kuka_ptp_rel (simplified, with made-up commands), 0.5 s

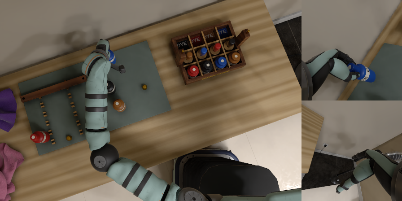R joints 126 121 -97 130 -124 89 -153, 419 -404 1053, 0 0 -100, 96 -30 0, 81, tips 13 -10 103, 18 89 104, 3 90 105. L joints 56 77 -27 68 97 -76 27, 621 524 947, 1 0 -100, -100 -9 -1, 20, tips 13 -22 104, 18 -55 106, 3 -55 105. Torso joints 181. Base. Camera 315 356 1978, 12 0 -99, 1 -100 0

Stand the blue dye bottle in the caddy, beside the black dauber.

R: PTP_REL {A1 -0.02, A2 0.00, A3 -0.04, A4 -0.05, A5 0.02, A6 -0.07, A7 -0.01}
L: PTP_REL {A1 0.86, A2 -0.46, A3 -0.84, A4 2.46, A5 -1.10, A6 -0.84, A7 3.32}
L: GRIP(5.5)
